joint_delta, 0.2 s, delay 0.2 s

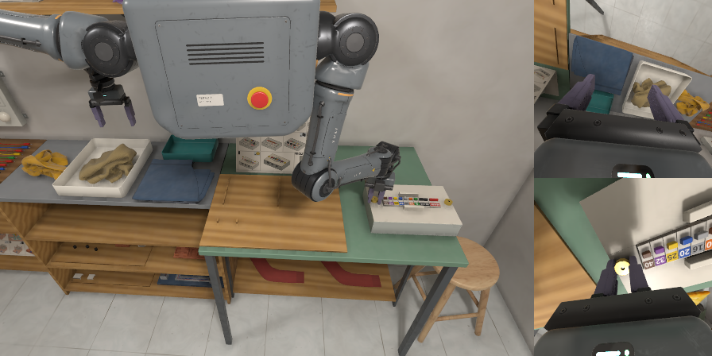R joints -13 -14 53 100 -15 -81 157, 199 -463 79, 0 0 -100, -29 -96 0, 24. L joints -12 102 -5 128 -69 -1 129, 310 436 378, 0 0 -100, 0 100 0, 94. Torso joints 741. Base. Camera -668 -65 926, 77 0 -64, -2 -100 -3

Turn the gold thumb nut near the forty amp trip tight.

R500500500500500500499515 B500500500
